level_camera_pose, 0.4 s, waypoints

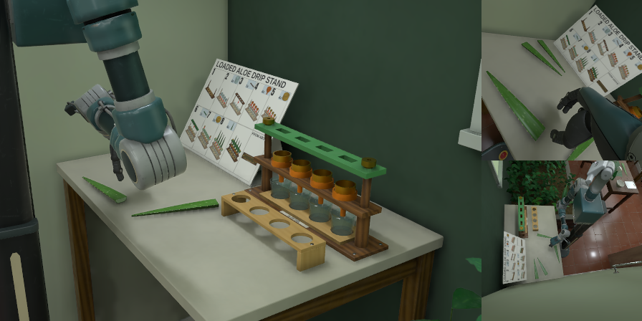R -273 519 1302, 0 100 0, 54 0 84, 41, tips 15 19 125, 24 75 126, 6 75 125, -10 40 66, -22 39 60. Base. Camera 595, 0 35 94, 100 -1 0
R432630575500600500554500584041t500500500i500500500m500500500r500500500l500500500 B500500500

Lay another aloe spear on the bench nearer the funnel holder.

R419634579500600500573500569041r500500499l501500500
